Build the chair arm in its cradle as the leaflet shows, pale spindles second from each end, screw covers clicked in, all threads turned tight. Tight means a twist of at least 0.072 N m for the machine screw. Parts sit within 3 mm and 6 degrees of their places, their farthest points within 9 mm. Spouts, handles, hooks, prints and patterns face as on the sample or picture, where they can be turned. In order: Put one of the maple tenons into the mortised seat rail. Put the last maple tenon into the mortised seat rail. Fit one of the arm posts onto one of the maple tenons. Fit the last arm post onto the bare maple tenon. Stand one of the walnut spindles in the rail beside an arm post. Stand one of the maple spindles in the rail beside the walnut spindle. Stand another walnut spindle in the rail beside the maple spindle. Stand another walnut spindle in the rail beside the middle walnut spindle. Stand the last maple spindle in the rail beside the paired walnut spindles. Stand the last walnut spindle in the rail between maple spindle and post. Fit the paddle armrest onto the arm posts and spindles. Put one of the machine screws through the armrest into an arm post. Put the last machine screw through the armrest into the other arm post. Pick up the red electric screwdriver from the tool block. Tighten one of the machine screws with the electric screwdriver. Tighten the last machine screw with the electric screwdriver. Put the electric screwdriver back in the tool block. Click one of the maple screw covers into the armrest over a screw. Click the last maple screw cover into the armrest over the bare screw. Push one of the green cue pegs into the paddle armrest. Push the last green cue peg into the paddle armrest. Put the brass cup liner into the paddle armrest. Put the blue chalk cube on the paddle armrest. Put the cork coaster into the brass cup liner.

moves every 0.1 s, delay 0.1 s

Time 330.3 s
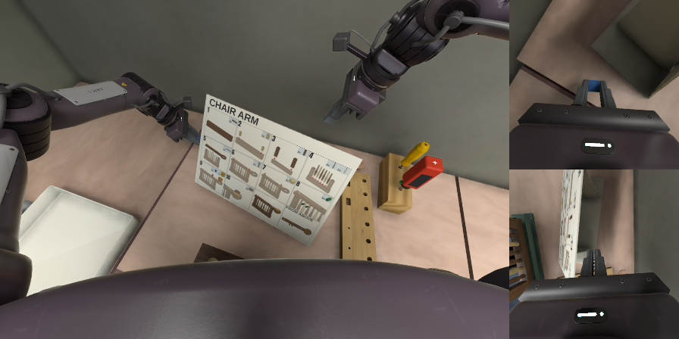C559 R544594341468594511532500595002e617523278 L449654374546589505511500401021e410553301

L498463461498519500500e484477491
L500466461499518500500e487478489
L503469462499518500500e491480491
L504473462499519500500e495483493
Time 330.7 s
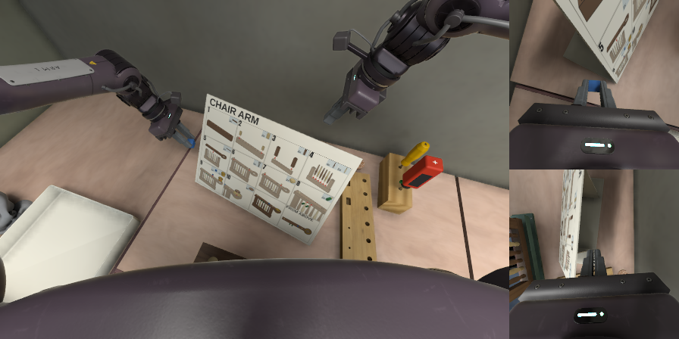C559 R544593342468594511532500595002e617523278 L448637358546588492484499401021e401540295

L506475463499519500500e495488494
L509478464499519500500
L512480466499519500500
L513482469499518500500
